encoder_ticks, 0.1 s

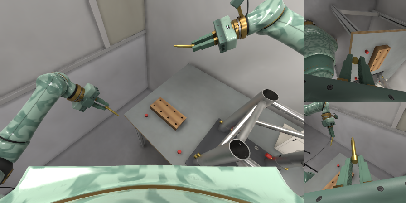R joints 83 52 -76 84 -65 71 -96, 543 -165 374, 9 87 -49, 98 -1 17, 15. L joints 17 42 -16 112 103 -105 100, 406 229 151, 10 -50 -86, 57 -68 46, 14. Torso joints 392. Base. Head 0 57. Camera 118 0 635, 54 0 -84, 0 -100 0
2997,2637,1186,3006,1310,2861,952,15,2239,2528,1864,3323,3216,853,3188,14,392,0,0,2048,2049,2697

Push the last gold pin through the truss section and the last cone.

2996,2639,1187,3006,1312,2862,949,0,2240,2527,1862,3324,3215,853,3191,0,392,0,-1,2045,2049,2697
